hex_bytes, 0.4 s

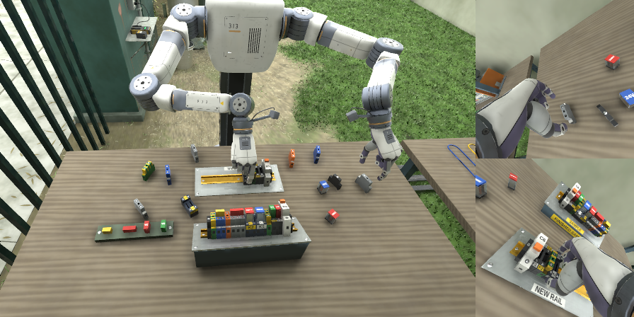R 67 659 564, 1 100 -1, 11 -1 -99, 31, tips 13 19 123, 14 84 122, 6 45 63, -10 43 56, -22 41 51. L 457 599 547, 0 100 0, -43 0 90, 41, tips 15 -9 124, 15 -85 125, 6 -43 75, -10 -40 66, -21 -39 59. Base. Camera 693, 4 72 69, 100 -5 0

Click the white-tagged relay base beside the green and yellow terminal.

7FD7F8842800800800D498008008008008008008008008008008008008008008008117C98207EF7FA800949800800800800800800800800800800800800800800800800800800
